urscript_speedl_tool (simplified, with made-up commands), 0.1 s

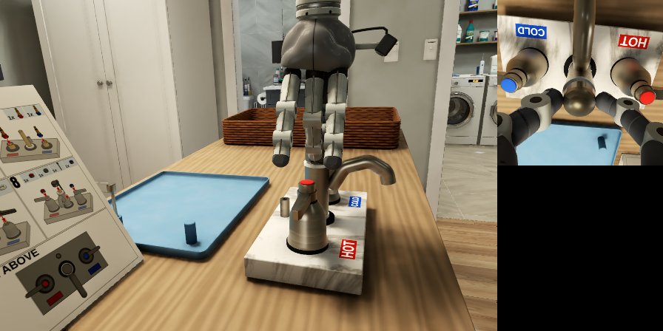R 98 120 513, 0 100 0, -29 0 -96, 34, tips 0 -30 176, 30 123 158, 0 26 178, -30 124 157. Base. Camera 1117, -1 28 96, 100 5 0

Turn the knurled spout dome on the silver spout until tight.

speedl(in_tool([0.000, 0.000, 0.000, 0.00, 0.00, 0.00]), a=5)
rq_move(228)
set_thumb([0.000, 0.067, -0.020])
set_index([0.000, -0.036, 0.031])
set_middle([0.000, -0.095, -0.039])
set_ring([0.000, -0.034, 0.025])
set_base([0.000, 0.000, 0.00])
